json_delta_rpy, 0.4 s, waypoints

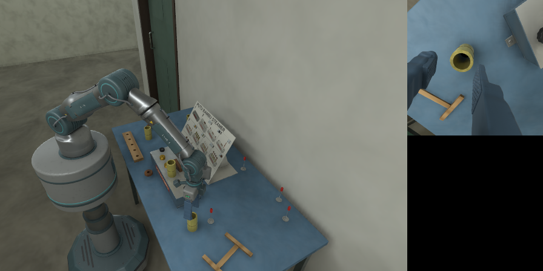R 414 -506 126, 0 0 -100, 78 63 0, 58. Base. Camera 113 -1123 1009, 39 70 -60, 88 -47 1

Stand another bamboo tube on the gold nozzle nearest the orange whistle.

{"arm": {"position": {"x": -3.2, "y": -2.6, "z": -62.7}, "rotation": {"roll": -0.1, "pitch": -0.2, "yaw": 0.4}}, "base": {"forward": 0.0, "left": -0.1, "turn_left": 0.0}}
